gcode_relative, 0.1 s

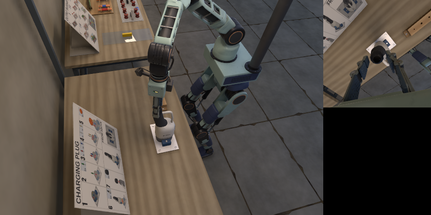R 493 334 259, -1 0 -100, -44 -90 0, 52. Base. Camera 646 880 999, -18 -58 -79, -97 24 4

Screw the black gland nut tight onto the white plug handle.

G91 G1 X-0.7 Y0.3 Z-0.4 A-0.2 B0.0 C11.5 S52.2
